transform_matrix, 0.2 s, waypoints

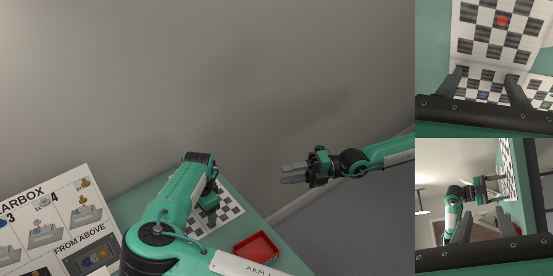R 572 48 893, 38 93 0, 0 0 -100, 40. L 641 288 814, 0 0 -100, 100 3 0, 72. Base. Camera 88 537 1681, 65 -34 -68, -52 -85 -8
right matrix: 0.925 0.001 0.380 0.572 -0.380 0.002 0.925 0.048 0.000 -1.000 0.002 0.893; gripper: 0.040
left matrix: -0.028 1.000 0.001 0.641 1.000 0.028 0.003 0.288 0.003 0.001 -1.000 0.814; gripper: 0.072
base: 0.000 0.000 0.000

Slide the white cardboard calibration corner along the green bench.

right matrix: 0.925 0.000 0.380 0.573 -0.380 0.002 0.925 0.048 0.000 -1.000 0.002 0.893
left matrix: -0.035 0.999 -0.002 0.634 0.999 0.035 0.003 0.251 0.003 -0.002 -1.000 0.809
